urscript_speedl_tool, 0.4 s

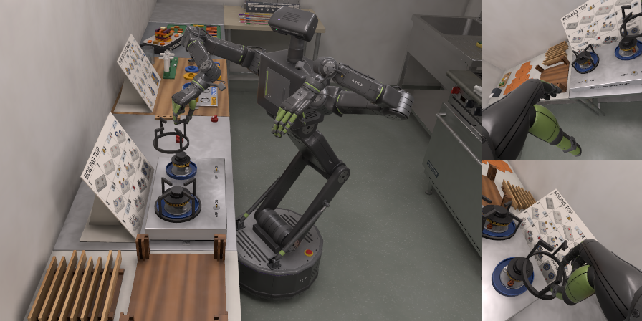R -182 821 1500, -18 97 -16, -73 -24 -64, 21, tips 14 21 124, 15 70 125, 6 45 63, -10 42 56, -22 42 51. L 198 707 1287, 0 100 0, 84 0 54, 96, tips 15 12 123, 21 -106 124, 4 -106 125, -13 -107 122, -28 -104 102. Base. Camera 1060, 3 55 83, 100 -5 0

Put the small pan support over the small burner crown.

speedl(in_tool([0.120, -0.016, 0.058, 0.01, 0.05, -0.23]), a=5) # right
rq_move(240) # right
set_thumb([0.000, 0.000, 0.000]) # right
set_index([0.000, 0.000, 0.000]) # right
set_middle([0.000, 0.000, 0.000]) # right
set_ring([0.000, 0.000, 0.000]) # right
set_little([0.000, 0.000, 0.000]) # right
speedl(in_tool([-0.002, 0.000, 0.001, 0.00, 0.00, 0.00]), a=5) # left
rq_move(0) # left
set_thumb([0.000, 0.000, 0.000]) # left
set_index([0.000, 0.000, 0.000]) # left
set_middle([0.000, 0.000, 0.000]) # left
set_ring([0.000, 0.000, 0.000]) # left
set_little([0.000, 0.000, 0.000]) # left
set_base([0.000, 0.000, 0.000])
